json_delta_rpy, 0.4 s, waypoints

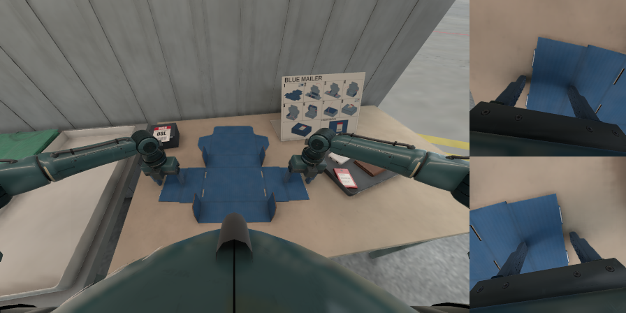R 466 -250 17, -1 8 -100, 1 -100 -8, 80. L 461 252 17, 1 -7 -100, 1 -100 7, 80. Base. Head 0 47. Camera 109 0 538, 68 0 -73, 0 -100 0

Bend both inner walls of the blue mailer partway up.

{"right": {"position": {"x": 0.0, "y": 0.0, "z": -4.0}, "rotation": {"roll": -0.1, "pitch": 0.0, "yaw": 0.0}}, "left": {"position": {"x": 0.0, "y": 0.0, "z": -4.0}, "rotation": {"roll": 0.1, "pitch": 0.0, "yaw": 0.0}}, "base": {"forward": 0.1, "left": -0.1, "turn_left": 0.0}, "head": {"pan": -0.6, "tilt": -0.8}}
